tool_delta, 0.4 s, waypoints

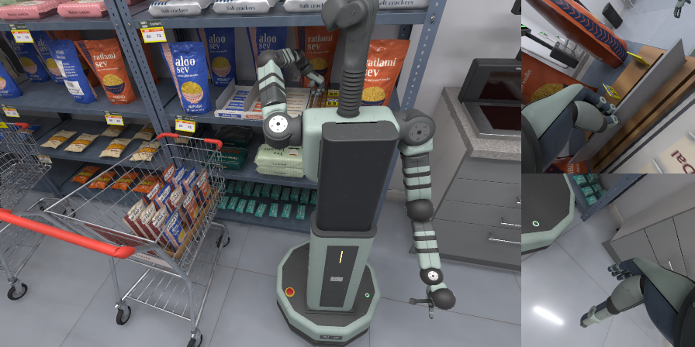R 563 1149 469, 11 97 -20, 37 15 92, 81, tips 13 -10 103, 18 89 104, 3 90 105, -11 90 102. L 222 651 1285, 1 100 4, -97 0 25, 0, tips 12 -31 105, 19 -43 106, 5 -44 105, -8 -34 50. Base. Camera 1631, -5 67 74, 100 8 0

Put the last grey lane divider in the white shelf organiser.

R500500500500500500500 L499499477500501500500t501488496i499503498m500503498r500500499 B500500500
